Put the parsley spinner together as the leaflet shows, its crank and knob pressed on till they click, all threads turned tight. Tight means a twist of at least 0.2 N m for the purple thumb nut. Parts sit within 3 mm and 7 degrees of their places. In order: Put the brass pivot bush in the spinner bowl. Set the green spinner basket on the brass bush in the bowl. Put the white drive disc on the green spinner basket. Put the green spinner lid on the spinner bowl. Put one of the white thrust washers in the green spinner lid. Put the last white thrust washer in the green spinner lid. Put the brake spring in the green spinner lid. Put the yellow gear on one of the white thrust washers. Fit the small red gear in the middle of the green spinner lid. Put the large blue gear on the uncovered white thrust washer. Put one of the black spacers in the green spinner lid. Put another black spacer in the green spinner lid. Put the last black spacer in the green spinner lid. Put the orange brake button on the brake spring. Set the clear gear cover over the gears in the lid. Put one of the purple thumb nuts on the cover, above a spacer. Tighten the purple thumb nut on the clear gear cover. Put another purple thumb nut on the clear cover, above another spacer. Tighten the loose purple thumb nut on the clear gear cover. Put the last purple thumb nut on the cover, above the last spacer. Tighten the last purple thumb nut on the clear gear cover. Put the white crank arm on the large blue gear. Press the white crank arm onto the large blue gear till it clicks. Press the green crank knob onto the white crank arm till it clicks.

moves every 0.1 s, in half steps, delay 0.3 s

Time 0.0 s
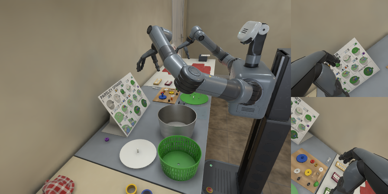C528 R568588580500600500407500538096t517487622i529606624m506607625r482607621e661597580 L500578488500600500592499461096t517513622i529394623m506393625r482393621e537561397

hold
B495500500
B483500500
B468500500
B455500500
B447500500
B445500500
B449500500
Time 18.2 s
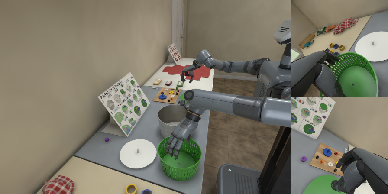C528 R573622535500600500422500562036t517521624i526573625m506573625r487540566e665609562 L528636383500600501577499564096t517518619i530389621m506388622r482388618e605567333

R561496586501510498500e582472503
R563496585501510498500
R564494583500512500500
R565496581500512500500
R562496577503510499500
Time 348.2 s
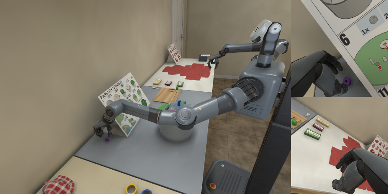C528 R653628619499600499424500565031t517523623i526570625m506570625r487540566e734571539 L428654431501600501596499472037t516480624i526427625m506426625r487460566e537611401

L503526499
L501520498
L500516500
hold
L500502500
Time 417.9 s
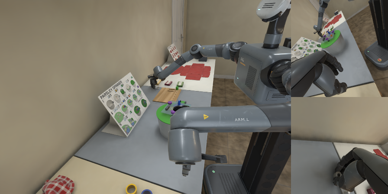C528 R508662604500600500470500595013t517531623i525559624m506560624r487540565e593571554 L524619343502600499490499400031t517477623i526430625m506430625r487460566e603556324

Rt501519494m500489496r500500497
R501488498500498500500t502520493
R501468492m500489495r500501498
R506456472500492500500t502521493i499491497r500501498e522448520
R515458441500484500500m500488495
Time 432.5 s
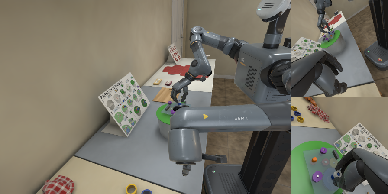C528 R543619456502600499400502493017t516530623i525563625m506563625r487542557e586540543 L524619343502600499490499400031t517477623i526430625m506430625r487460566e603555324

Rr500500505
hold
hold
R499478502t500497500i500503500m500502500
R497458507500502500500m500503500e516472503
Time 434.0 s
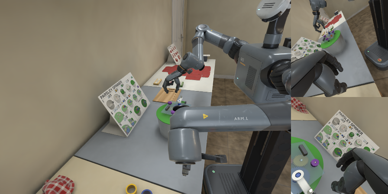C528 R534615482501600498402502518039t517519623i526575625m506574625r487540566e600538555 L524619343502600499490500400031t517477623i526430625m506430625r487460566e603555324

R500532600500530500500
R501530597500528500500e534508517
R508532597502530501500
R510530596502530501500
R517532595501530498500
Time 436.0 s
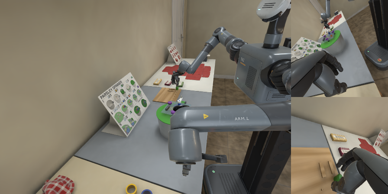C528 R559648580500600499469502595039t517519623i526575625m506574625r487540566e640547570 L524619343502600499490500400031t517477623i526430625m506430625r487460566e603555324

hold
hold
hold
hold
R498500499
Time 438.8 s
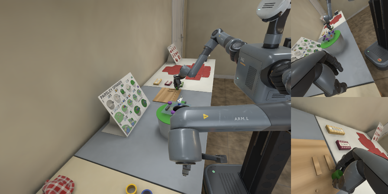C528 R563658584501600499475502597021t517526623i525564625m506564625r487540566e637550571 L524619343502600499490499400031t517477623i526430625m506430625r487460566e603555324

Rt504534486i499484493m500485492r500500497
Rt506544477i498478490m500480488
Rt506542478i498478490m500480489r500500497
Rt506542479i498477490m500478489r500500497
hold
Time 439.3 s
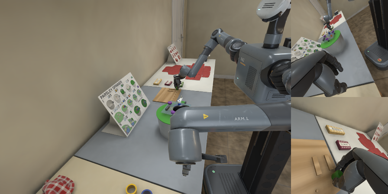C528 R563658584501600499475502597015t517529623i525561625m506560624r487541565e637550571 L524619343502600499490499400031t517477623i526430625m506430625r487460566e603555324

Rm500478488r500500497
R500496500
R500480496r500501497
R495462487500498500500
R484458462500496500500
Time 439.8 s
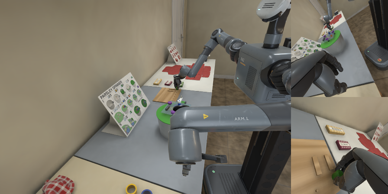C528 R563658584501600499475502597014t516530623i525561624m506561625r487541561e637550571 L524619343502600499490499400031t517477623i526430625m506430625r487460566e603555324

R470462434500494500500r500501498
R463466416500492500500
R461468409500490500500e462498497
R462468407500490500500e457494494
R467466407500490500500
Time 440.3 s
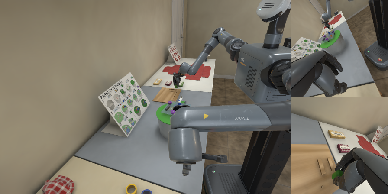C528 R561651578500600499473501596014t515530623i525561624m506561625r487542558e638548570 L524619343502600499490499400031t517477623i526430625m506430625r487460566e603555324

R472462405501490498500
R474462406499492497500t508541478
R476462404498492499500
R479460403500490500500
R482460402500490500500
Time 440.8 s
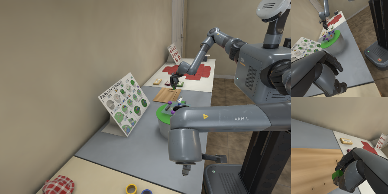C528 R550640551500600499463501593014t515530623i525561624m506561625r486542556e627547569 L524619343502600499490499400031t517477623i526430625m506430625r487460566e603555324

R484460401500490500500
R489460401500490500500e437484468
R491460400498490499500
R494460399498490499500
R498460399500490500500
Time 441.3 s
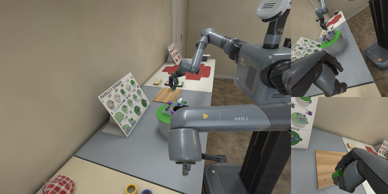C528 R544630524501600499455501590014t516531623i525561625m506561625r486542556e612546564 L524619343502600499490499400031t517477623i526430625m506430625r487460566e603555324

R500460400500490500500e441482450
R502460400498492499500e444480447
R507458400498492499500e447480442
R509462404500490500500e451482442
R510464413500490500500e458482440
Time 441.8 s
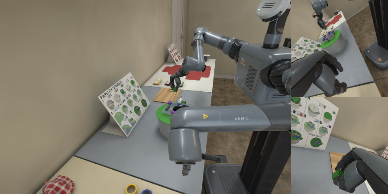C528 R543620500501600499448501586014t516531623i525561625m506561625r486542556e596542553 L524619343502600499490499400031t517477623i526430625m506430625r487460566e603555324

R512470422498492499500e467484446
R511484439498494499500
R508496456
R504500476500498500500
hold
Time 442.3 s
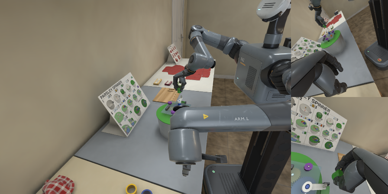C528 R545609474501600499441501581014t516531623i525561625m506561625r486542556e583537537 L524619343502600499490499400031t517477623i526430625m506430625r487460566e603555324

hold
hold
Rt509541479i498476489m500477487
hold
hold
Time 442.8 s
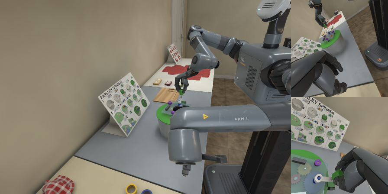C528 R546608466501600499439501580014t516531623i525561625m506561625r486542556e580537532 L524619343502600499490499400031t517477623i526430625m506430625r487460566e603555324

R501500503
hold
hold
hold
R502508501
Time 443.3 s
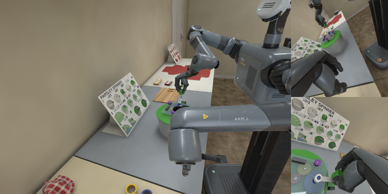C528 R546608466501600499439502580014t519530623i525561625m506560624r486542556e580537532 L524619343502600499490500400031t517477623i526430625m506430625r487460566e603555324

R502516501t505541478
R502518501
R502514501
R500512500
R500512500
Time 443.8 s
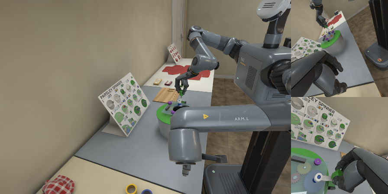C528 R547611466501600499440502580014t518530623i525561625m506560624r486542556e580538532 L524619343502600499490499400031t517477623i526430625m506430625r487460566e603555324

hold
hold
hold
R500506500
R500514500t505541479m500479488
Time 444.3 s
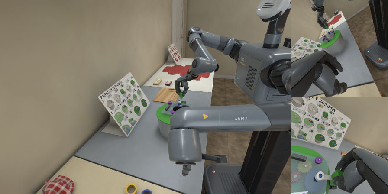C528 R547613467501600499439502580014t518530623i525561625m506560624r486542556e579539532 L524619343502600499490499400031t517477623i526430625m506430625r487460566e603555324

R500516500
R500512500
R501512498
R501516498
R499520497 L499502497
R497522497
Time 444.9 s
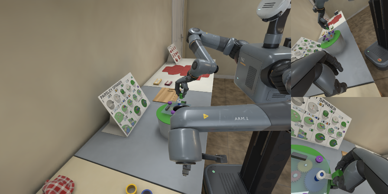C528 R547615467501600499440501580014t517530623i525561624m506560624r486542556e579541532 L524619343502600499490499400031t517477623i526430625m506430625r487460566e603555324

Rt506542478i498477490
R498520495
hold
hold
R498514495
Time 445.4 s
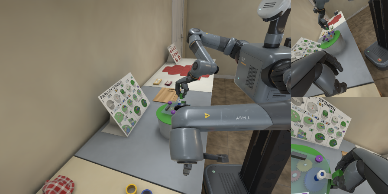C528 R547616467500600499440501580014t516530623i525561624m506560624r486542556e578541532 L525619343501600499490499400031t517477623i526430625m506430625r487460566e603554324

R497508497
R497502497
R500498496
R499496497500498500500 L498500499
R500496500
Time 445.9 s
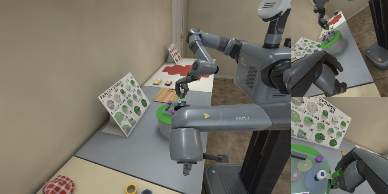C528 R547616467500600499440501580014t515531622i525561624m506561624r486542556e578541532 L525619343501600499490499400031t517477623i526430625m506430625r487460566e603555324

R502496501500500500500 L499500502
R502494501
hold
hold
hold
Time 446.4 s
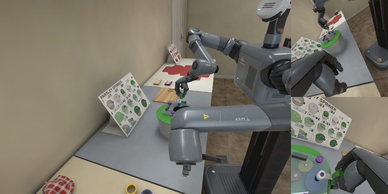C528 R547615467501600499439501579014t515531623i525561624m506561624r486542556e578541532 L524619343502600499491500400031t517477623i526430625m506430625r487460566e603555324

R502500501
R504502502
R505504502
R504504502t505532487i499482493m500483492e502494501
Rt501512497i499494498m500494498
Rt500499500i500501500m500501500
